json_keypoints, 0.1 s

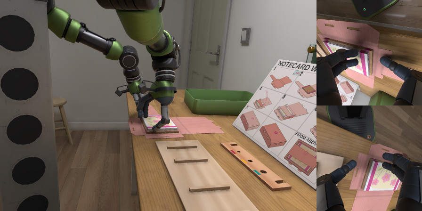R 243 -58 52, -17 32 -93, 6 95 32, 57, tips 0 -38 138, 12 37 140, -12 37 139. L 332 94 15, 4 -46 -89, 51 77 -38, 45, tips 0 31 129, 12 -31 130, -12 -30 130. Base. Camera -198 -629 307, 62 74 -26, 78 -63 5
{"right": {"points": [263.1, -96.6, 163.6, 240.8, -94.3, 39.5, 245.7, -21.2, 64.1], "thumb": [0.0, -37.5, 138.1], "index": [11.5, 37.1, 140.1], "middle": [-11.5, 36.6, 139.3]}, "left": {"points": [327.6, 149.0, 121.9, 348.6, 119.0, 3.1, 315.6, 69.0, 27.5], "thumb": [0.0, 31.4, 129.4], "index": [11.5, -30.5, 130.3], "middle": [-11.5, -30.2, 130.5]}, "base": [0.0, 0.0, 0.000]}

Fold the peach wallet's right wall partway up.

{"right": {"points": [257.4, -105.0, 160.9, 238.9, -96.6, 37.3, 227.5, -31.3, 64.2], "thumb": [0.0, -34.7, 131.1], "index": [11.5, 33.9, 133.1], "middle": [-11.5, 33.4, 132.2]}, "left": {"points": [326.7, 150.8, 114.4, 349.2, 124.4, -6.9, 309.8, 64.6, 23.8], "thumb": [0.0, 46.2, 133.4], "index": [11.5, -30.6, 130.3], "middle": [-11.5, -31.0, 130.9]}, "base": [0.2, 0.0, 0.000]}
